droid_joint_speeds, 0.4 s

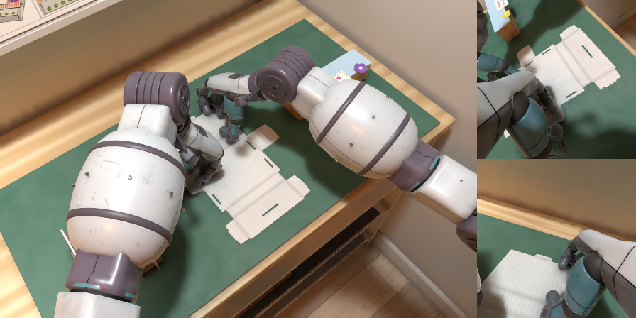R joints 39 13 -17 82 25 -61 23, 811 -113 810, 3 34 -94, 100 -3 3, 31, tips 27 20 133, 25 89 135, 9 54 93. L joints 64 19 -59 78 57 -88 -42, 701 34 836, -1 46 -89, -2 89 46, 11, tips 24 -36 133, 26 -79 135, 9 -55 90. Torso joints 537. Base. Camera 301 190 1579, 44 -31 -84, -61 -79 -2

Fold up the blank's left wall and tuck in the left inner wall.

[0.00, 0.00, 0.00, 0.00, 0.00, 0.00, 0.00, 0.69, 0.000, 0.000, 0.000, 0.000, 0.000, 0.000, 0.000, 0.000, 0.000, -0.22, 0.11, 0.33, 0.01, 0.39, 0.38, -0.36, 0.88, -0.001, 0.007, 0.000, 0.000, -0.004, 0.000, 0.000, 0.002, 0.004, 0.000, 0.000, 0.000, 0.000]
